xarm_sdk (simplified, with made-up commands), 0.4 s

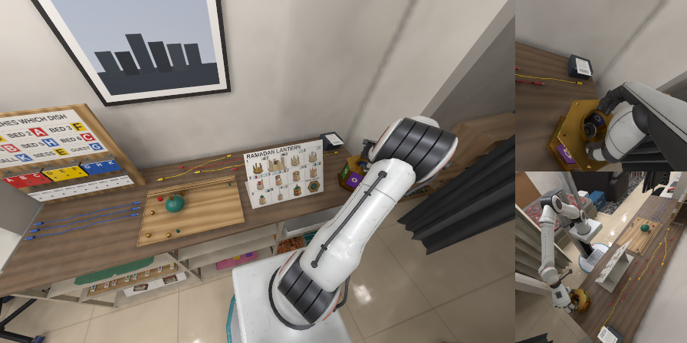R 494 -589 947, 0 0 -100, 81 -59 1, 79, tips 21 16 177, 34 116 178, 9 116 178, -14 61 79, -31 60 72. Base. Head -15 48. Camera 17 134 1597, 65 -17 -74, -26 -97 0
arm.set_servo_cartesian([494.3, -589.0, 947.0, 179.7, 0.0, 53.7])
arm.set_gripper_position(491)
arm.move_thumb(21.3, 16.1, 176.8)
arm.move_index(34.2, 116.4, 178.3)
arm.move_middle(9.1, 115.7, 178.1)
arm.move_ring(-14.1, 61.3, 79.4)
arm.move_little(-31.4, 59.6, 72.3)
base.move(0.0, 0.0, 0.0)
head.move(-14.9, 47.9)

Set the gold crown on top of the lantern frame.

arm.set_servo_cartesian([494.2, -588.9, 946.9, 179.7, 0.0, 53.7])
arm.set_gripper_position(588)
arm.move_thumb(21.2, 7.5, 176.9)
arm.move_index(33.4, 123.1, 178.3)
arm.move_middle(9.1, 123.4, 178.1)
arm.move_ring(-14.1, 61.3, 84.4)
arm.move_little(-30.4, 56.5, 79.3)
head.move(-15.0, 47.9)
